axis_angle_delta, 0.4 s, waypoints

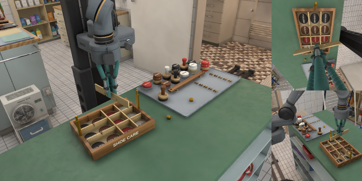R 509 -253 174, 0 1 -100, -81 -59 0, 10. Base. Camera 1102 -609 602, -66 53 -53, 65 76 -5

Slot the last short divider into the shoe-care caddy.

position: -0.8 -7.2 -5.4; rotation: -0.02 0.00 -1.00 10.7; gripper: 0.8
base: 0.0 0.1 0.0
